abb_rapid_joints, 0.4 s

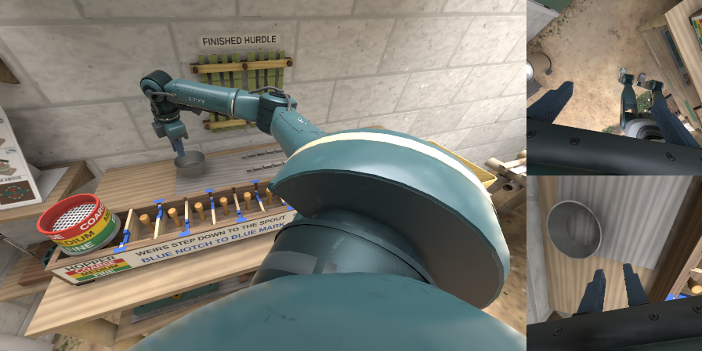R joints 80 49 -72 71 -105 92 127, 579 -375 189, 13 -5 -99, -94 30 -14, 26. L joints 154 59 -115 100 -53 114 -138, 347 316 466, 0 0 -100, 0 -100 0, 110. Torso joints 452. Base. Head -59 42. Camera 72 -72 546, 38 -64 -67, -86 -51 0
T_ROB_R: MoveAbsJ [80.5,49.1,-72.3,71.1,-104.6,91.5,127.4], vmax, fine, tool0;
T_ROB_R: g_MoveTo 26.0;
T_ROB_L: MoveAbsJ [153.6,58.7,-115.5,100.3,-53.5,114.0,-137.7], vmax, fine, tool0;
T_ROB_L: g_MoveTo 110.0;
Set_torso [451.7];
Set_base [0.0,0.0,0.0];
Set_head [-59.1,42.0];

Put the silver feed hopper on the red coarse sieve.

T_ROB_R: MoveAbsJ [72.9,47.0,-73.6,59.5,-108.3,80.3,128.9], vmax, fine, tool0;
T_ROB_L: MoveAbsJ [153.6,58.8,-115.5,100.3,-53.5,114.0,-137.7], vmax, fine, tool0;
